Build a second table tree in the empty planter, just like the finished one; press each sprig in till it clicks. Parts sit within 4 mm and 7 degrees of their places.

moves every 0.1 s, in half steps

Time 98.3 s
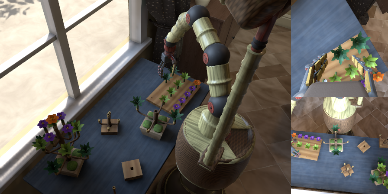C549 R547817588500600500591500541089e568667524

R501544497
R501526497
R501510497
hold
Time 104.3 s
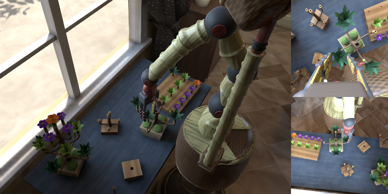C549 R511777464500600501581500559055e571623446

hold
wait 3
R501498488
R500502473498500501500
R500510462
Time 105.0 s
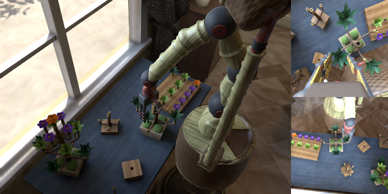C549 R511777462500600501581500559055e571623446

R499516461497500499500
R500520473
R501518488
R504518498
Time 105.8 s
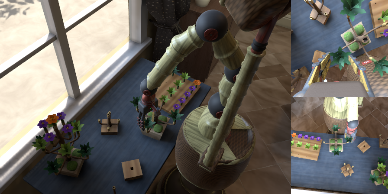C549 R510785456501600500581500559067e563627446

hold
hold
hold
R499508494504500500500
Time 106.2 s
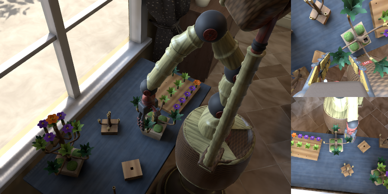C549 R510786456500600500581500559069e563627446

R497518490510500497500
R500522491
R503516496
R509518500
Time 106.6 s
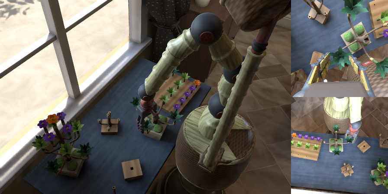C549 R510788454502600505581495559069e559628444

R510520502
R510522502
R510522502
R510522502
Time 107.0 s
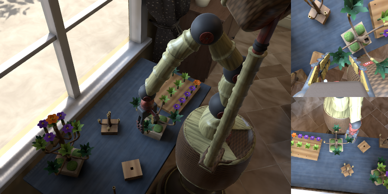C549 R510789454502600505581496559070e558629444

hold
hold
R508514503
R504504505
R505494511495500503500
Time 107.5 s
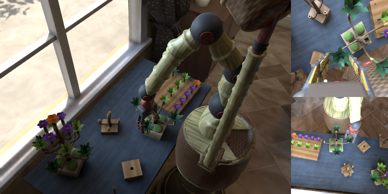C549 R510788454502600504581496559070e559628444

R507484514491500504519
R506486513494500505500
R504490505497500504500
hold
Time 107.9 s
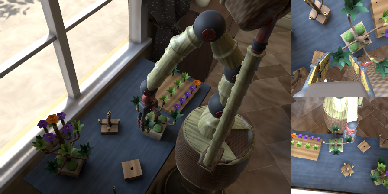C549 R510787456500600499581500559074e562627446

hold
hold
hold
hold
hold
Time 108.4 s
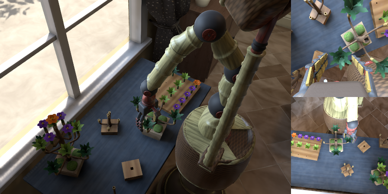C549 R510787456500600500581500559089e562627446

hold
R503488501
R503474501
R503456501
R503442496500500500467
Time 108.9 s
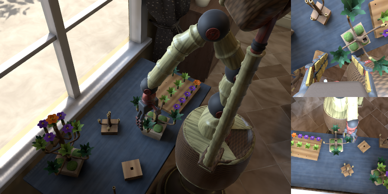C549 R511782456500600500581500559089e566625445

R493426477500498500500
R483420451500496500500
R471438421500492500500
R463466400499490498500
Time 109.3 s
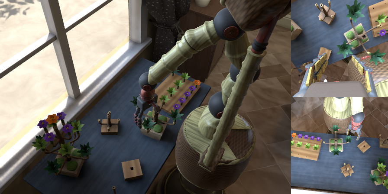C549 R507768447499600501579500561087e577621441

R460496390497488499500
R460514390497486499500
R464526393498486501500
R464530393496486502500
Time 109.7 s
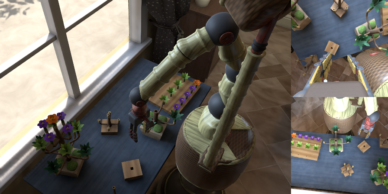C549 R499770425501600501573499568056e568623435

R464534393496488502500
R464538393496488502500
R463542396498488501500
R463542396498486501500
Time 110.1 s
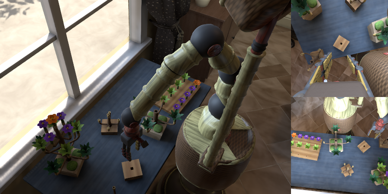C549 R491778403500600501567499574056e555629425

R464544398496486502500
R466546397496486502500
R467548398498488501500
R467550398498488501500
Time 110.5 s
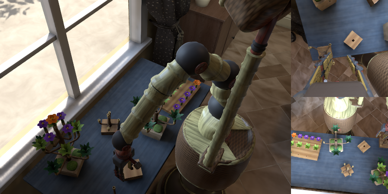C549 R483787382500600501560499580056e543637412

R466556403496488502500
R470558410496488502500
R476556427498490501500
R481550442498494501500
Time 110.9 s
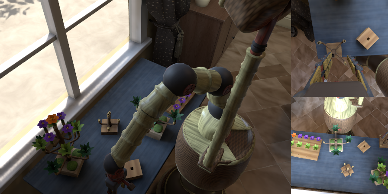C549 R476799364501600501553499585056e534649400

R489538463
R494526478
R500512491
hold
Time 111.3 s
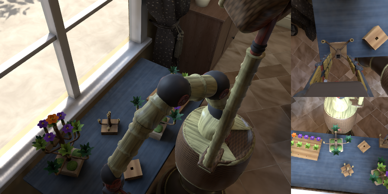C549 R474805359500600501552499585056e530654396

R502498499
hold
hold
hold
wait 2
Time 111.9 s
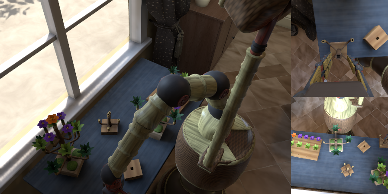C549 R474805359500600500552500585056e530654395

R504512498
R505530493
R505550493500498500500
R505556493
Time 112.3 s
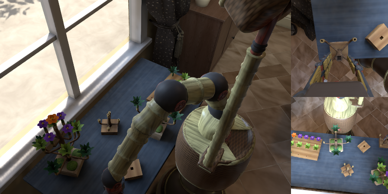C549 R475813357500600500552499586056e528658393

R505548497
R504532500
R503512501
R503502501
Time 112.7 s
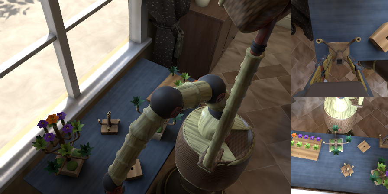C549 R475819357500600500551500586056e525664391

hold
R503496501500500500460
R503496501500500500460
R503496501500500500460
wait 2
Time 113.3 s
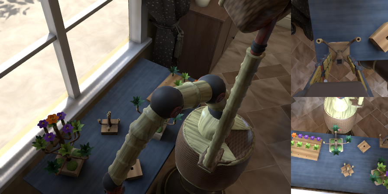C549 R475819357500600500551500586054e525664391

R503496501499500503460
R502496499499500503460
R503496501500500500460
hold
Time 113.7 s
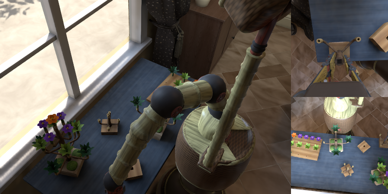C549 R475819357500600500551500586028e525664391

hold
hold
hold
hold
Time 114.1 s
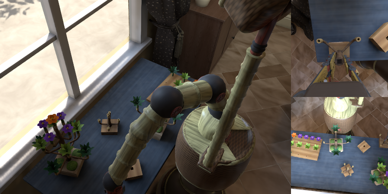C549 R475819357500600500551500586027e525664391

hold
hold
hold
R503486501
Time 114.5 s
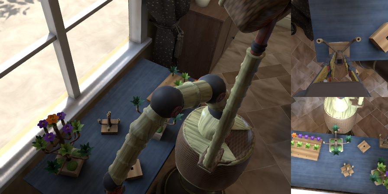C549 R475819357500600500551500586026e525664391

R503470501
R502446499
R504426503
R507408514
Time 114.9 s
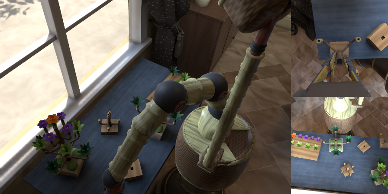C549 R475810357500600500551500586026e529657394

R513400531
R521404552
R525414570500498500500
R532426585502496499500
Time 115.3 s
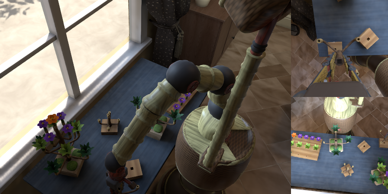C549 R478792367499600499551501586026e539643404

R534432588
R535438590502498499500
R534442593502498499500
R535444596502496499500
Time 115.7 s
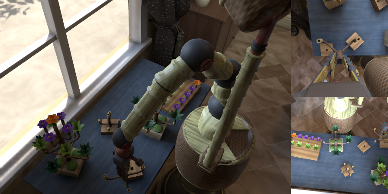C549 R485779385499600499549501587026e550633417

R535444596
R535446596502498499500
R534446597502498499500
R534448597502496499500
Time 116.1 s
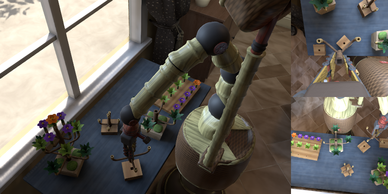C549 R491769405499600499548501588026e563625428

R534448597
R536450598504498498500
R534450599504498498500
R535454601502496499500
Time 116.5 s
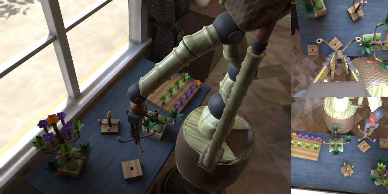C549 R498759425499600499546501589026e577620436

R535458601502496499500
R539464603
R539468603504498498500
R541478604502496499500
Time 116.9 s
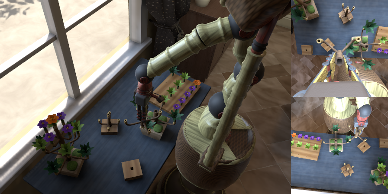C549 R506752445500600499544501590026e589618440

R542486606
R545498607
R544508605504498498500
R543524599504496498500
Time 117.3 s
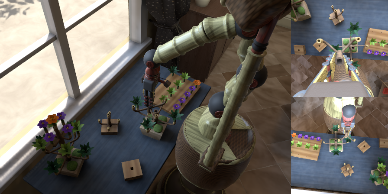C549 R514751467499600498542502591026e593618440

R539534590
R533540573
R525538557
R518532538
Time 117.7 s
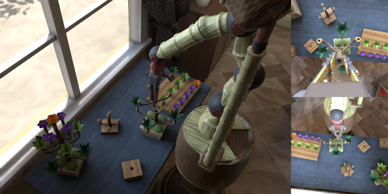C549 R520759482500600499541501591026e588619444

R512522525
R506510513
hold
R503498501
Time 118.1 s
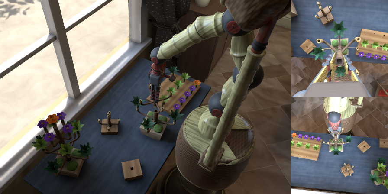C549 R522762485500600500541500591026e585620446

hold
hold
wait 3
R508508498
R513520498501498502500
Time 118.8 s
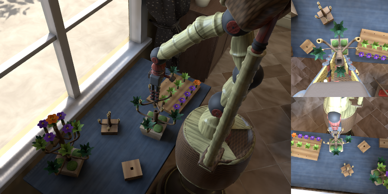C549 R522763485500600500541500591026e585620446

R514530498
R511530499
R508528498
R506524499
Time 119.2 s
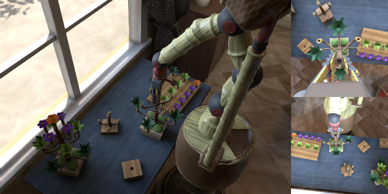C549 R524770485500600500540500592026e582622448

R504518500
R504514500
R503506501
hold
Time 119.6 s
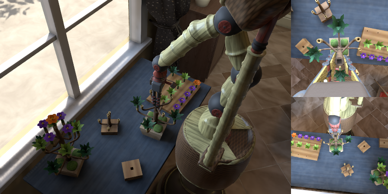C549 R524773485500600500540500592026e579623450

hold
hold
R503508501
R503518501
R503522501
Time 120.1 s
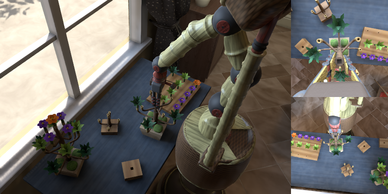C549 R524776485500600500540500592026e577623451

R503516501500500500521
hold
hold
R504500500
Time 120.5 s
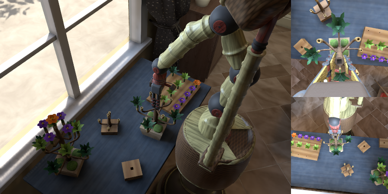C549 R524778485500600500540500592026e576624452

hold
hold
hold
hold
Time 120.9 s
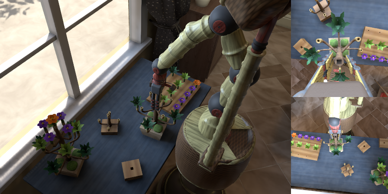C549 R524778485500600500540500592048e576624452

hold
hold
R502488499
R502476499
